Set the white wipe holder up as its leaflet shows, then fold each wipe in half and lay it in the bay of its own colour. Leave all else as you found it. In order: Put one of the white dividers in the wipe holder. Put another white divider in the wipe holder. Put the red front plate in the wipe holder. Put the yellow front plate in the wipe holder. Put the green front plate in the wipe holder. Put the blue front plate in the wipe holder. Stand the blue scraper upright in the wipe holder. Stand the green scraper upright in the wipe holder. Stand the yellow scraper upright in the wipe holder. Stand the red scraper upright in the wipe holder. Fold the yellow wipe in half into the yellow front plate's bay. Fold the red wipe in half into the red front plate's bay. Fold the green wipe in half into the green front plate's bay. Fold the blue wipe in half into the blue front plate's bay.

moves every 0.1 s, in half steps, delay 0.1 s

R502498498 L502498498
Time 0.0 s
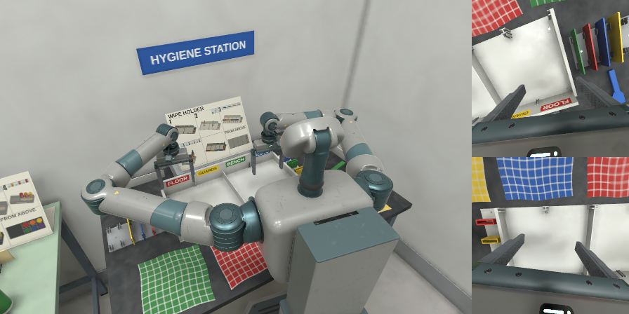C537 R529712503500600500404500473128e613654514 L425709481500600500404500473128e385653407

B504500500
B514500500
B527500500
B538500501
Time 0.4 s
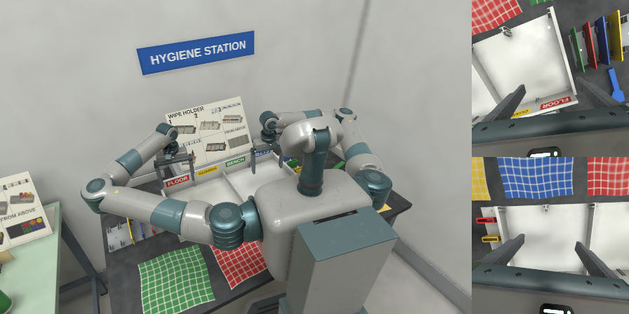C537 R528711506500600500404500473128e612654517 L424708484500600500404500473128e384653409

B542500501
B539500500
B530500500
B518500500
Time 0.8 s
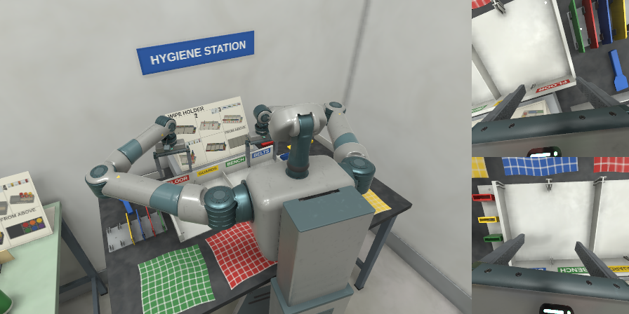C537 R523713524500600499404500473128e608654532 L419710502500600499404500472128e379653425

hold
hold
L504496498
hold
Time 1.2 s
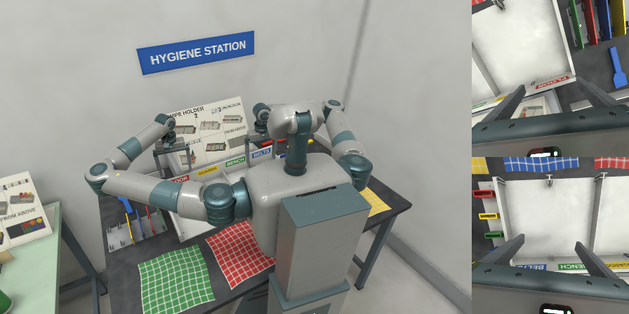C537 R523711525500600500404500472128e606653537 L419708502500600500404500472128e378653429

hold
hold
hold
hold
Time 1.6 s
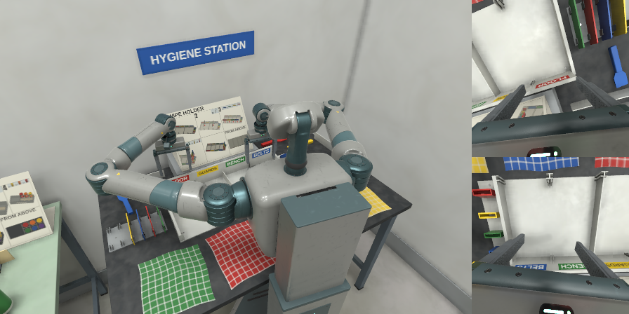C537 R523712526500600500404500473128e606654537 L418709503500600500404500472128e378653429

hold
hold
hold
L500498500500498500500
L496498498500494500492
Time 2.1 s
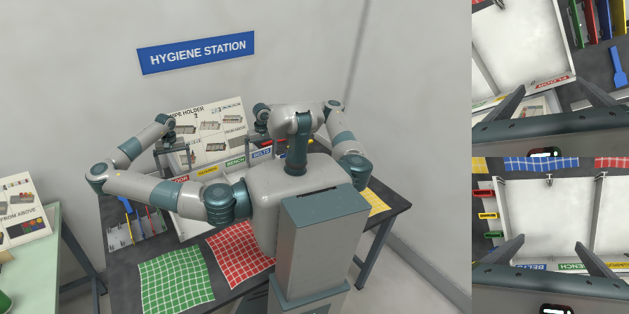C537 R523712526500600500404500473128e606654537 L418709503500600500404500472128e378653429

L486498500500486500500
L474500501500476500491
L460500503500466500500
L452500503500458500491
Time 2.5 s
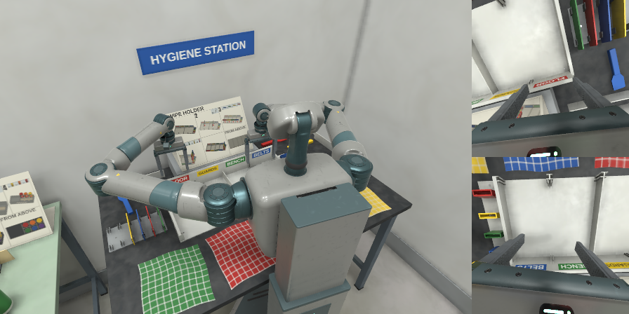C537 R523712525500600500404500473128e606654537 L416709503500600500406500466111e378653428

L446500505500454502500
L444500505500452502491
L444502505500452502500
L444502505502452500492
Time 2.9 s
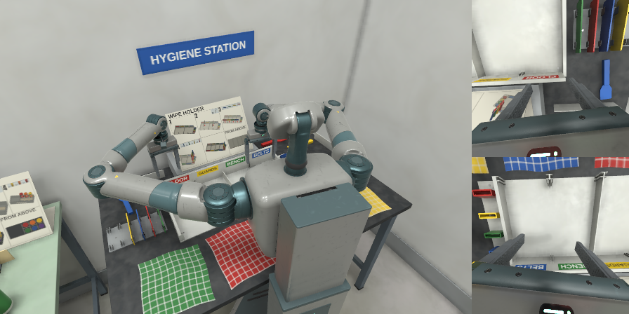C537 R523712525500600500404500473128e606654537 L408709504500600500416500445093e377654426

L444502505502452500500
L444500505502452502491
L444500505500452502500
L444500505500452502492
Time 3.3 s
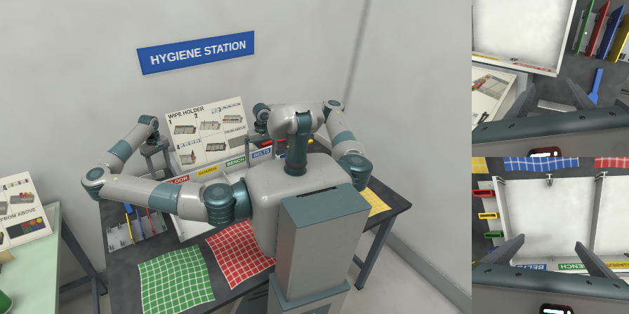C537 R523712525500600500404500473128e606654537 L399710505501600500434500425076e377654424

L444502507500452500500
L444504511500452500494
L444508517500452502500e504496514
L445512525500454502494
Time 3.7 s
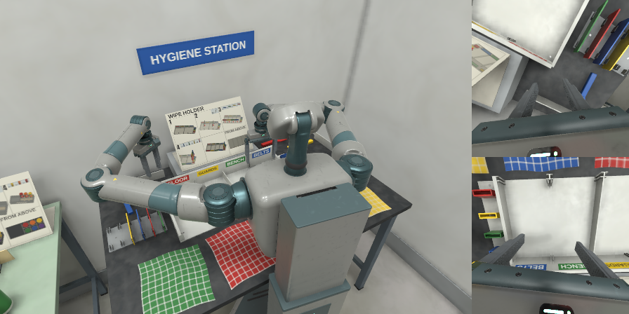C537 R523712526500600500404500473128e606654537 L389711507501600500456500410062e376655423

L443514530500454502500
L443514534502452502494
L443516534502452502500
L443518534502452502495
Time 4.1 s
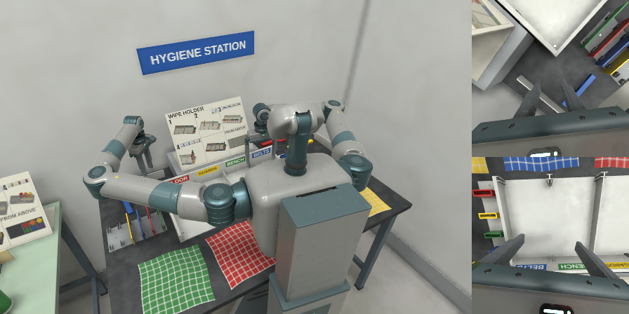C537 R523712526500600500404500473128e607654537 L380713511500600500481500402050e377654427

L443516534500452502500
L443516534500452502494
L443516534500452502500
L443518534502454502494
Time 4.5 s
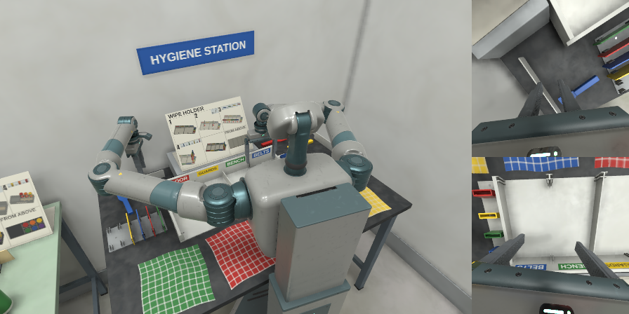C537 R523712526500600500404500473128e607654537 L370716517500600500508500400039e379655432

L445518531502454502500
L449522531502458502500
L459530523500466502500
L472542517500476502500
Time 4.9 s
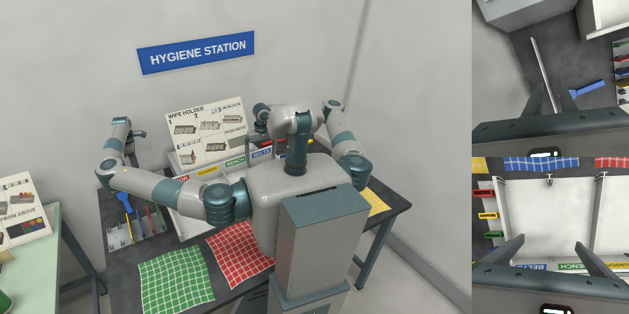C537 R523712526500600500404500473128e607654537 L361720522500600500533500406033e382657439

L486550508
L494550502
L500536500
L502522498
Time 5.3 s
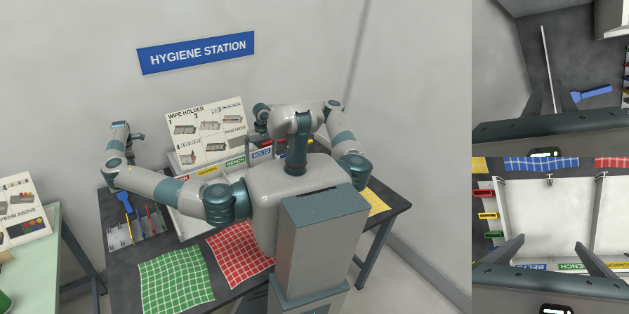C537 R523712526500600500404500473128e607654537 L357727525500600499542499409033e384660443

hold
hold
L502498498
hold
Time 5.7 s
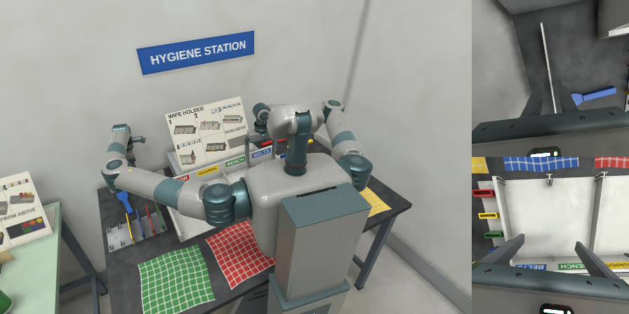C537 R523712526500600500404500473128e607654537 L357731525500600500543500409033e384661443

hold
hold
hold
L506494498
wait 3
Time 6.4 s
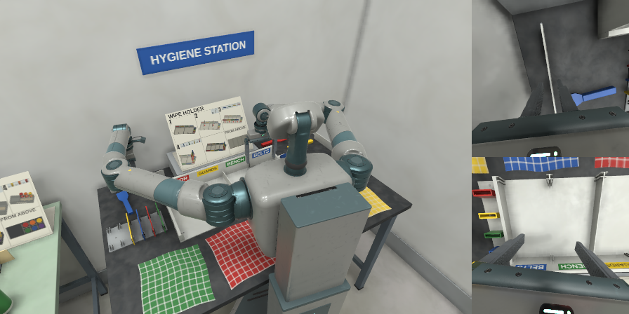C537 R523712526500600500404500473128e607654537 L358730525500600500542500409033e383661443

hold
L502498498
L502502498500498500495
L502514496
L504526496500500500497
L502538496502500500500
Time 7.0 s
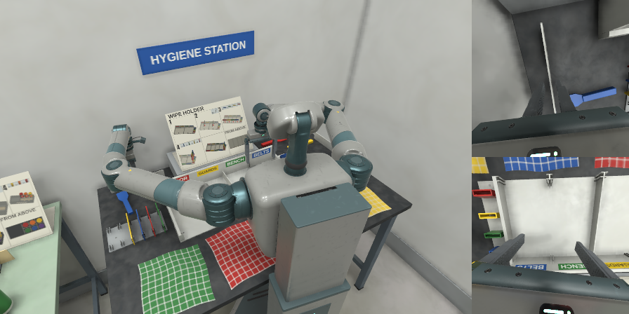C537 R523712526500600500404500473128e607654537 L358732524500600500543500410026e383662443

L502544496502500500497
L502546496
L502540498
L504530498
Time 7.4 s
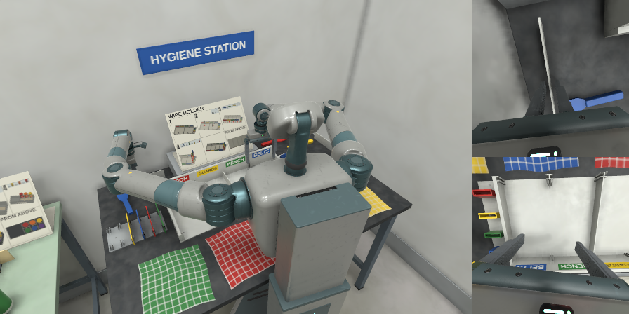C537 R523712526500600500404500473128e607654537 L357739524500600500543500410023e383665442

L502518498
L502506498500500500500
hold
L504498498
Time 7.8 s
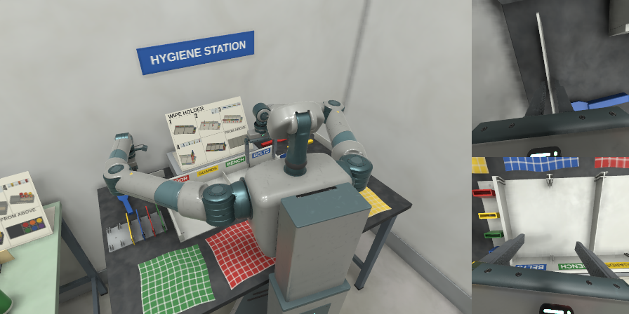C537 R523712526500600500404500473128e607654537 L357742524500600500543500410023e384667442

L504498498500500500477
hold
hold
hold
